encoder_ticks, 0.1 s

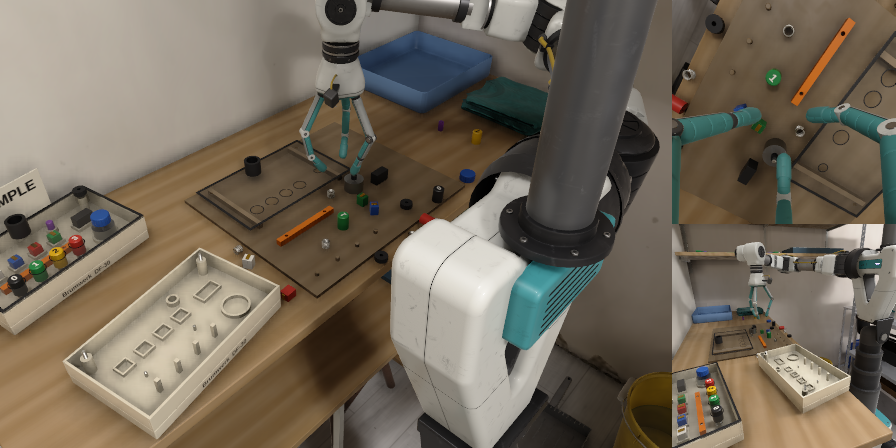R joints 98 61 -86 105 -86 97 -140, 484 -260 126, -1 0 -100, 100 7 -1, 51, tips 0 -32 200, 27 16 200, -28 16 200. Torso joints 319. Base. Camera -127 376 711, 54 -55 -64, -71 -70 0
3161,2744,1065,3237,1069,3150,452,51,0,-32,200,27,16,200,-28,16,200,319,0,0,2048

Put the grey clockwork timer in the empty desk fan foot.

3132,2782,1058,3171,1036,3124,430,52,0,-33,200,28,16,200,-28,16,200,319,0,0,2048
